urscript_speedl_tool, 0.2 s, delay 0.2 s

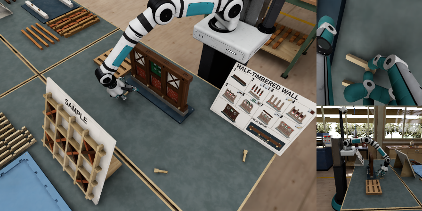R -222 988 801, 21 94 26, -94 27 -23, 69, tips 0 -94 145, 11 -6 144, -13 -16 94, -9 9 144, -103 -34 136. Base. Camera 1007, -1 81 59, 100 1 0

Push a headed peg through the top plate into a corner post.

speedl(in_tool([-0.009, -0.008, -0.035, -0.02, -0.01, -0.02]), a=5)
rq_move(167)
set_thumb([0.000, 0.000, 0.000])
set_index([0.000, 0.000, 0.000])
set_middle([0.000, 0.000, 0.000])
set_ring([0.000, 0.000, 0.000])
set_little([0.000, 0.000, 0.000])
set_base([0.000, 0.000, 0.00])
